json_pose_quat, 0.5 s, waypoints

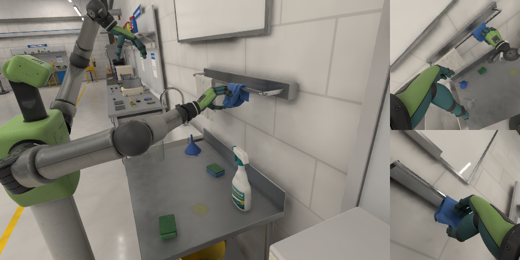R 771 -62 448, 93 3 -37, 37 1 93, 41, tips 15 19 124, 21 74 125, 4 75 125, -13 75 121, -28 77 109. L 427 176 651, 0 0 -100, -100 -5 0, 96, tips 15 12 123, 21 -106 124, 4 -106 125, -13 -107 122, -28 -104 102. Camera 367 -900 689, 27 89 -37, 94 -32 -8
{"right": {"position": [0.771, -0.062, 0.448], "rotation": [0.391, 0.574, 0.594, 0.406], "gripper": 0.041, "thumb": [0.015, 0.019, 0.124], "index": [0.021, 0.074, 0.125], "middle": [0.004, 0.075, 0.125], "ring": [-0.013, 0.075, 0.121], "little": [-0.028, 0.077, 0.109]}, "left": {"position": [0.427, 0.176, 0.651], "rotation": [0.001, 0.726, -0.688, 0.000], "gripper": 0.096, "thumb": [0.015, 0.012, 0.123], "index": [0.021, -0.106, 0.124], "middle": [0.004, -0.106, 0.125], "ring": [-0.013, -0.107, 0.122], "little": [-0.028, -0.104, 0.102]}}

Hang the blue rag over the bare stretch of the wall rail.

{"right": {"position": [0.750, -0.064, 0.446], "gripper": 0.061, "thumb": [0.015, 0.007, 0.124], "index": [0.021, 0.087, 0.125], "middle": [0.004, 0.087, 0.125], "ring": [-0.013, 0.087, 0.121], "little": [-0.028, 0.089, 0.109]}}
